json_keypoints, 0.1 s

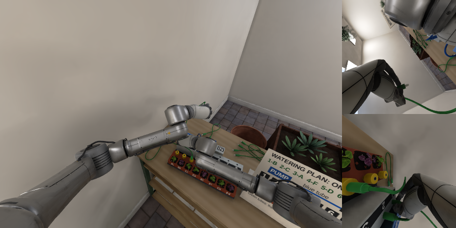R 682 -78 109, 74 -7 -67, 12 99 3, 2, tips 17 38 134, 17 63 135, 7 49 68, -11 46 60. L 723 -174 329, 90 -27 -34, 29 96 0, 0, tips 18 -39 122, 19 -61 124, 7 -49 68, -11 -47 60. Base. Head 0 42. Camera 138 -1 816, 74 0 -67, 0 -100 0
{"right": {"points": [594.1, -70.3, 190.2, 681.1, -89.2, 108.9, 683.7, -67.6, 109.7], "thumb": [16.5, 38.0, 133.6], "index": [17.0, 63.4, 135.0], "middle": [7.3, 48.6, 67.9], "ring": [-10.7, 46.2, 60.5]}, "left": {"points": [614.5, -142.1, 370.5, 725.4, -164.7, 329.3, 719.7, -183.8, 329.3], "thumb": [17.8, -39.2, 122.0], "index": [18.9, -61.1, 123.7], "middle": [7.2, -49.0, 67.6], "ring": [-10.8, -47.1, 60.2]}, "base": [0.0, 0.0, 0.000], "head": [0.001, 0.733]}

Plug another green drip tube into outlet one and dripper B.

{"right": {"points": [595.6, -70.6, 188.5, 682.3, -89.3, 107.1, 684.9, -68.5, 107.8], "thumb": [16.8, 38.7, 133.3], "index": [17.4, 62.6, 134.7], "middle": [7.2, 48.6, 67.8], "ring": [-10.7, 45.8, 60.4]}, "left": {"points": [615.3, -142.2, 370.3, 726.1, -164.7, 329.1, 720.4, -183.9, 329.1], "thumb": [16.8, -52.2, 116.0], "index": [21.2, -49.7, 118.1], "middle": [7.2, -49.0, 67.7], "ring": [-10.8, -47.1, 60.3]}, "head": [-0.002, 0.733]}
